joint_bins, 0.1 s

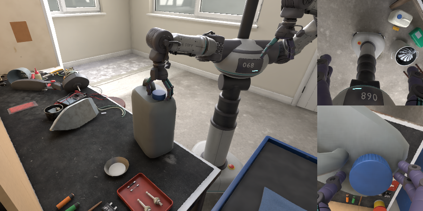R joints 106 4 -94 57 -102 101 52, 367 -407 250, 0 0 -100, 43 90 0, 58, tips 0 -34 95, 8 37 96, -8 33 97. L joints 135 9 84 79 134 100 -18, 276 -3 360, 0 0 -100, 0 -100 0, 83, tips 0 50 96, 8 -49 97, -8 -49 97. Torso joints 247. Camera 891 -415 528, -85 2 -52, 1 100 2

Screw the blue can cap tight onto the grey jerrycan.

128 127 128 130 128 128 127 174 128 128 128 128 128 128 128 128 128 128 128 128 128 128 128 128 255 128 128 128 128 128 128 128 128 128 128
